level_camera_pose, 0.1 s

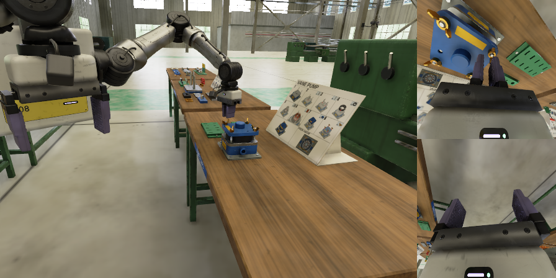R -204 126 350, 0 100 0, -72 0 -70, 94. L 90 284 1035, 0 100 0, -59 0 81, 14. Camera 1256, 1 36 93, 100 -2 0
R449531337500600500428500430094 L522571509500600500441500581014

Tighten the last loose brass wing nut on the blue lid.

L529571504500600500416500554014
